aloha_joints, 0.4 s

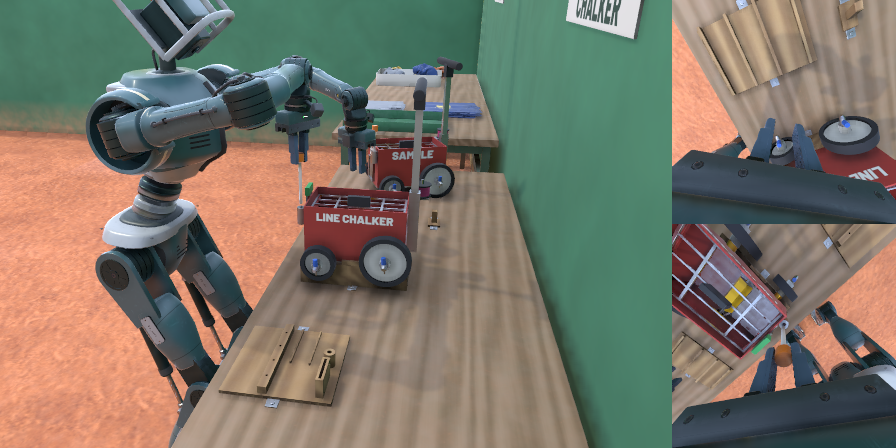R joints 105 8 -86 103 -74 93 121, 340 46 1069, 0 0 -100, -43 -90 0, 20. L joints 111 70 -116 111 -90 82 101, 420 352 960, 4 7 -100, 87 -50 1, 26. Torso joints 399. Base. Camera 786 -1250 1459, -24 89 -38, 97 26 0
[1.931, 1.215, -2.019, 1.944, -1.574, 1.434, 1.755, 0.23, 1.840, 0.143, -1.499, 1.793, -1.291, 1.620, 2.109, 0.19, 0.399, 0.000, 0.000, 0.000]

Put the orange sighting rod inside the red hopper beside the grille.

[1.931, 1.215, -2.019, 1.944, -1.574, 1.433, 1.755, 0.23, 1.826, 0.140, -1.518, 1.789, -1.307, 1.616, 2.098, 0.00, 0.399, 0.000, 0.000, 0.000]
